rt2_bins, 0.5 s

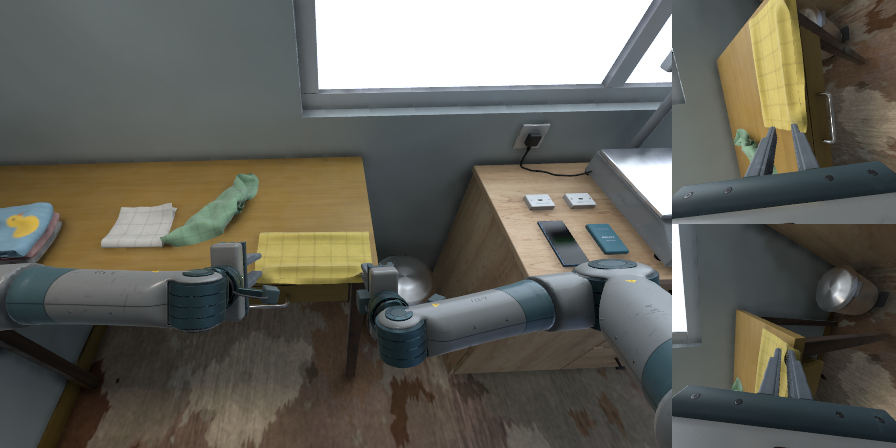R 531 -94 863, 81 6 -58, -58 0 -81, 11. L 539 151 896, 69 -9 -71, -72 1 -70, 27. Base. Head -3 49. Camera 133 -3 1488, 66 -3 -75, -5 -100 0

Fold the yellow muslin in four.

0 127 128 130 128 126 128 221 128 124 139 130 145 130 195 128 128 128 128 128
